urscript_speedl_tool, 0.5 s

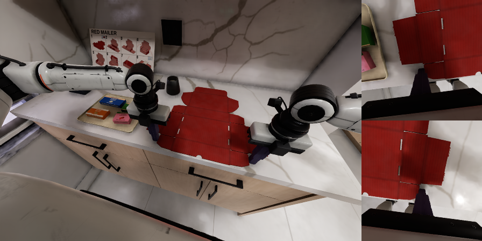R 259 414 187, 0 100 0, 97 0 -26, 0. L -103 414 283, -1 100 0, 97 1 -26, 0. Base. Head 16 48. Camera 1346, 0 74 67, 100 0 0

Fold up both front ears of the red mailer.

speedl(in_tool([0.001, 0.042, -0.002, 0.00, 0.00, 0.00]), a=5) # right
rq_move(254) # right
speedl(in_tool([0.000, 0.054, -0.001, 0.00, 0.00, 0.00]), a=5) # left
rq_move(254) # left
set_base([0.000, 0.000, 0.000])
set_head([0.00, 0.00])
